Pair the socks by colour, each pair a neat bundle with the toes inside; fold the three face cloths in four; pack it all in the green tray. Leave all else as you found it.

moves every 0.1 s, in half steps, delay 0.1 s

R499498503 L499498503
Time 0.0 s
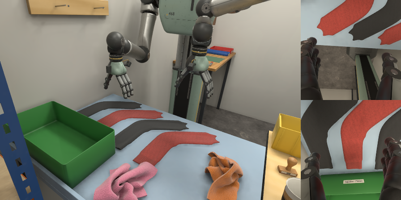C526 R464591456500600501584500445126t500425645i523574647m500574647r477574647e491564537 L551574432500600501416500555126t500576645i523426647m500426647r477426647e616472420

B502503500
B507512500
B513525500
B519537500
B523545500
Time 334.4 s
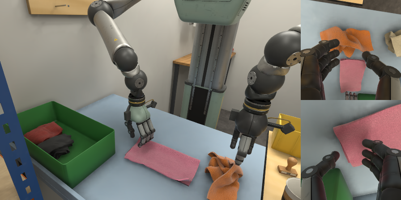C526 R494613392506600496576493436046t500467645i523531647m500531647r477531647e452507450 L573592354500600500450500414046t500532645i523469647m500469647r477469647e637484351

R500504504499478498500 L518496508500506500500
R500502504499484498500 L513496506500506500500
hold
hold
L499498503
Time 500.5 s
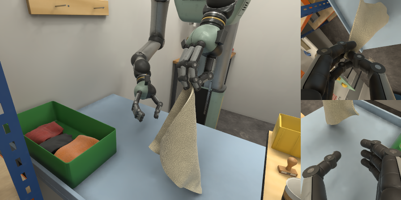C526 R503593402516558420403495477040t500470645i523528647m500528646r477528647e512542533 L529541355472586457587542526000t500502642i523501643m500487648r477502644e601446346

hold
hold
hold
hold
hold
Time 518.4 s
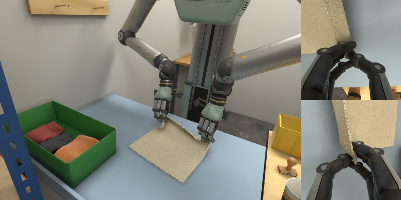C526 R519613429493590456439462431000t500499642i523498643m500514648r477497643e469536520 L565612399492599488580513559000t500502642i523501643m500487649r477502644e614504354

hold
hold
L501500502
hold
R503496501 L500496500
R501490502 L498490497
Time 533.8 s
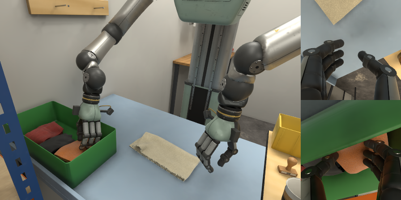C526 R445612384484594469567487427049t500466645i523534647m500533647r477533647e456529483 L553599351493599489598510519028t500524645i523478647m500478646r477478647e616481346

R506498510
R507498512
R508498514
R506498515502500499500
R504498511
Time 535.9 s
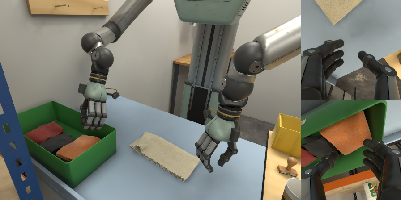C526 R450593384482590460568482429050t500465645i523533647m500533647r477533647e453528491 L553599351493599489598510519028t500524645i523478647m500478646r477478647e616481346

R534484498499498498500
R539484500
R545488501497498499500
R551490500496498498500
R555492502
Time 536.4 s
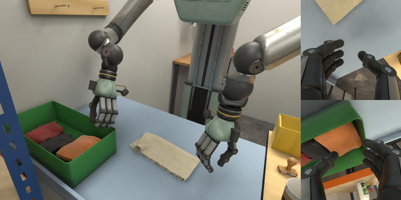C526 R459589384483589458569481430050t500465645i523533647m500533647r477533647e456530490 L553599351493599489598510519028t500524645i523478647m500478646r477478647e616481346

R559492502499498498500
R560494504
R558494503499498498500
R549496504
R537498504
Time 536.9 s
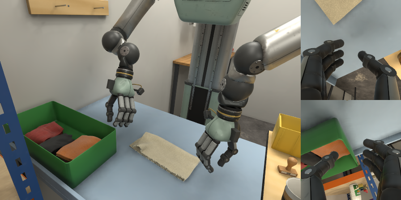C526 R474588384485589457570478431050t500465645i523533647m500533647r477533647e461534489 L553599351493599489598510519028t500524645i523478647m500478646r477478647e616481346

R520500502
hold
hold
R499498503
hold
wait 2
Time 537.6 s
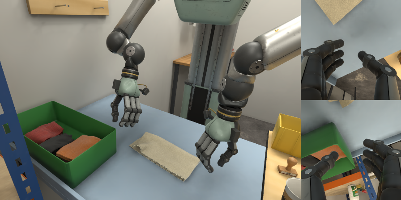C526 R479588384485589457570478432050t500465645i523533647m500533647r477533647e463535488 L553599351493599489598510519028t500524645i523478647m500478646r477478647e616481346

R500498504
hold
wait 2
R512502500502500499500t500497500i500504500m500504500r500504500
R523508500503498498500t500494500i500506500m500506500r500506500
R536514502505498497500
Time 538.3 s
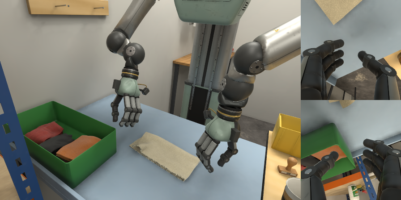C526 R480588384486589457570478432051t500465645i523533647m500533647r477533647e463535488 L553599351493599489598510519028t500524645i523478647m500478646r477478647e616481346

R543518502508498498500t500496500
R550520503508496498500
R553522503508496498500e525510471
R553526503510496497500
R550526503510496497500
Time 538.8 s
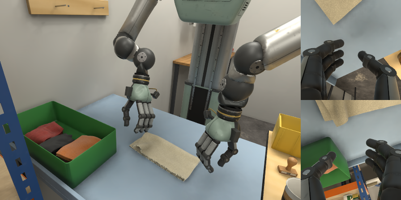C526 R492594384489592463571481432061t500460645i523539647m500538647r477539647e470539483 L553599351493599489598510519028t500524645i523478647m500478646r477478647e616481346

R553526503510496497500
R552526506510496497500
R552528506511496496500
R552528506512496497500
R554528505515496498500
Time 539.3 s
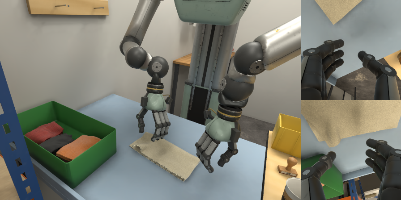C526 R506601385494596472573485433061t500460645i523539647m500538647r477539647e479542476 L553599351492599489598510519028t500524645i523478647m500478646r477478647e616481346

R556528504517494497500
R552530506516494495500
R546532507514494496500
R535536507516494495500
R524536505516496495500
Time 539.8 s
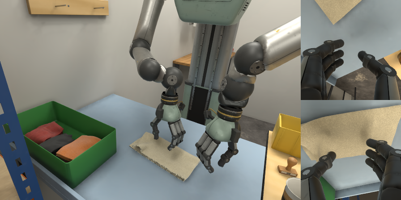C526 R520610387498599486576493436061t500460645i523539647m500538647r477539647e491543467 L554599351492599489598510519028t500524645i523478647m500478646r477478647e616481346

R511532503516498495500
R505526504513498495500
R502514503
hold
hold
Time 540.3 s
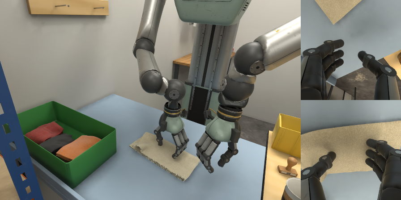C526 R524618387502600498578497437061t500460645i523539647m500538647r477539647e495542460 L553599350492599489598510519028t500524645i523478647m500478646r477478647e616481346

hold
R496492500496504500500t500502500i500498500m500498500r500498500
R492484498491508501500t500505500i500495500m500495500r500495500
R486476496485512502500t500509500i500491500m500491500r500491500
R481470495482516501500t500511500i500489500m500489500r500489500
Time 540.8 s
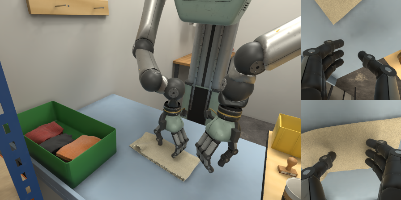C526 R524617387502600496576496435060t500460645i523538647m500538647r477538647e494542462 L553599351492599489598510519028t500524645i523478647m500478646r477478647e616481346

R479466496480520502500t500502500i500499500m500499500r500499500
R476464495479522503500t500507499i500496499m500496499r500496499
R475466496479522501500t500502500i500498500m500498500r500497500
R472466496481524500500t500505500i500495500m500495500r500494500
R471466494485524498500t500501500i500499500m500499500r500499500
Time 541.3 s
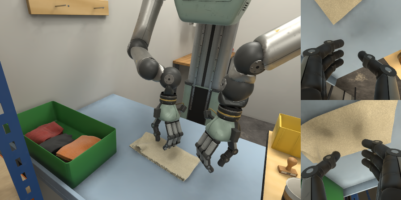C526 R517608384497597477563484424042t500470645i523529646m500529646r477529647e487544473 L553599351492599489598510519028t500524645i523478647m500478646r477478647e616481346

R469466495485526495500t500507499i500497500m500497500r500497499
R466466497487528494500t500501500i500499500m500499500r500499500
R467464499487528494500t500503500i500498500m500498500r500497500
R465464500487528494500t500508498i500495499m500495499r500494499
R462466499487528494500t500500501i500499500m500499500r500499500
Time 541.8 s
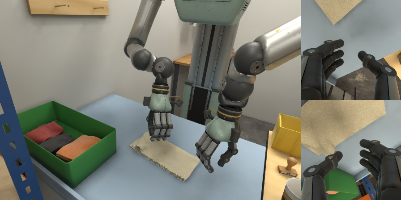C526 R508599382494594466541471414035t500473644i523526646m500526647r477525647e482544481 L553599351492599489598510519028t500524645i523478647m500478646r477478647e616481346

R460468498487528494500r500501500
R461472500487526494500t500496501
R458476499488528495500
R458480499488528495500
R457484498487526494500
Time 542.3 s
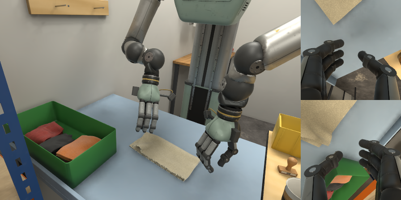C526 R498591381489590457516459410033t500474645i523525646m500524646r477524646e478544488 L553599351492599489598510519028t500524645i523478647m500478646r477478647e616481346

R454488497489526493500
R449494496494526494500
R443498494499526494500
R438498493500528493500
R430498492503526494500e516504479
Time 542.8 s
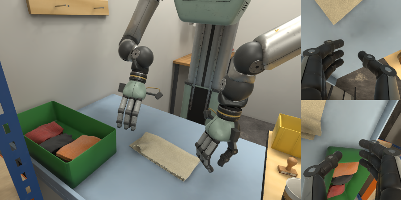C526 R483589380483588455491453412034t500473645i523525646m500524646r477525646e476543491 L553599351493599489598510519028t500524645i523478647m500478646r477478647e616481346

R425498491503526494500
R426496493503526494500
R432498496503528494500
R440498496505526492500
R451504499507522491500
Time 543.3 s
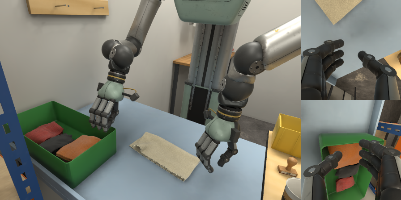C526 R466589378479590462468456416034t500473645i523525646m500525646r477525646e480544485 L553599351493599489598510519028t500524645i523478647m500478646r477478647e616481346

R462512502510518489500
R468532505514514489500
R477548504516510488500
R483546503513506490500
R490536503509504492500
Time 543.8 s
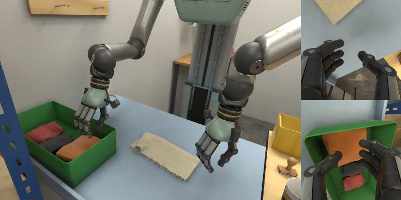C526 R455595378482595474450469419034t500473645i523525646m500525646r477525646e485544475 L553599351492599489598510519028t500524645i523478647m500478646r477478647e616481346

R496518505
hold
R500498504
hold
R498498501t500502500i500499500m500499500r500499500
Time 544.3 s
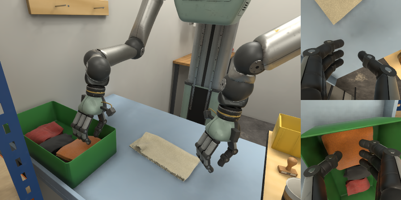C526 R453601378486597480447476419034t500473645i523525646m500525646r477525646e484543473 L553599351492599489598510519028t500524645i523478647m500478646r477478647e616481346

R494498494502502499500t500501500i500501500m500500501r500500501
R487496487503502498500t500505499i500498500m500498500r500498500
R481494479504500495500t500501500i500499500m500499500r500499500
R476492475508500493500
R472492472510500494500t500506499i500497500m500496499r500496499
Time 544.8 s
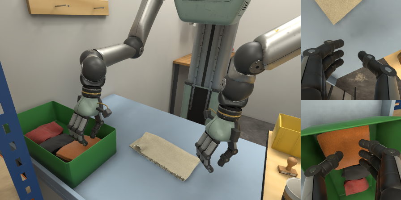C526 R450601375488598482446478419030t500476645i523524646m500524647r477524647e483541468 L553599351493599489598510519028t500524645i523478647m500478646r477478647e616481346

R470492469510500494500t500501500i500499500m500498500r500498500
R471494471510500494500t500502500
R473492474510500494500t500507498i500496499m500496499r500496499
R476492479510500494500t500501500i500499500m500499500r500499500
R483494487507500496500t500499500
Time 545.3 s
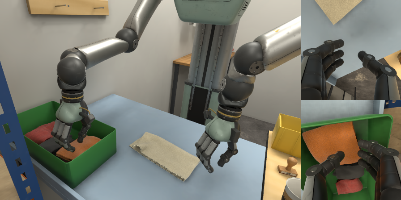C526 R443600367495600492445490417025t500478644i523522646m500521646r477521646e477530451 L553599351493599489598510519028t500524645i523478647m500478646r477478647e616481346

R491496493503500498500m500501501
Rt500497501
Rm500501500r500501500
hold
hold
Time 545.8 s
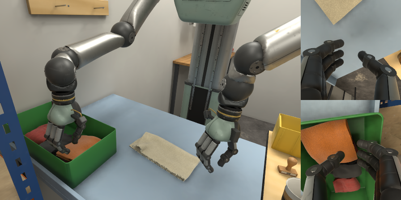C526 R441599365497600496445495417025t500478645i523521646m500521647r477520646e474524446 L553599351492599489598510519028t500524645i523478647m500478646r477478647e616481346

R500508504e494502494 L499510503e496512500
R500526504e494518494 L499526503e496528500
R499538503e496532493 L501538502e496540500
R501538502e497536495 L500538500e497542499
R501532502e497534495 L501532502e497538499
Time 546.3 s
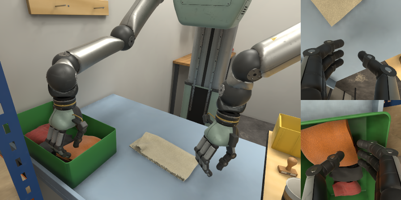C526 R441605365497600496445495417026t500477645i523521646m500521646r477521646e474529446 L553604351493599489598510519028t500524645i523478647m500478646r477478647e616486346

R502516503e498518497 L502518503
hold
hold
hold
hold
